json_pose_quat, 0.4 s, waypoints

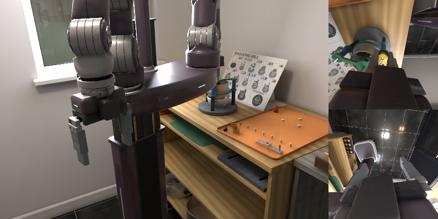R 272 -389 300, 0 0 -100, 0 -100 0, 94. L -102 474 195, 0 2 -100, -49 -87 -2, 27. Base. Camera 727 -634 572, -69 63 -36, 69 73 -5
{"right": {"position": [0.272, -0.389, 0.300], "rotation": [0.000, -1.000, 0.000, 0.000], "gripper": 0.094}, "left": {"position": [-0.102, 0.474, 0.195], "rotation": [0.011, -0.968, 0.251, 0.002], "gripper": 0.027}, "base": [0.000, 0.000, 0.000]}

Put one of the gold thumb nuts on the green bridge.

{"left": {"position": [-0.103, 0.472, 0.195], "rotation": [0.007, -0.927, 0.375, 0.005], "gripper": 0.000}}
